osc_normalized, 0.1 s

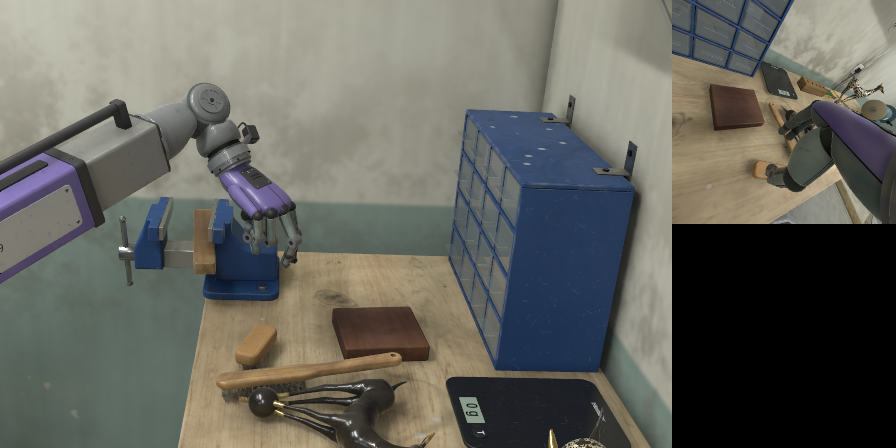R 645 -117 1033, 4 -5 -100, 10 -99 6, 48, tips 15 16 122, 23 79 123, 6 79 123, -9 32 78, -18 33 70. Camera -183 -943 1554, 71 60 -37, 67 -74 6

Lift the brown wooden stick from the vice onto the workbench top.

[-0.005, 0.114, 0.000, 0.004, 0.023, 0.112, -0.04, 0.000, 0.000, 0.000, 0.000, 0.000, 0.000, 0.000, 0.000, 0.000, 0.000, 0.000, 0.000, 0.000, 0.000, 0.000]
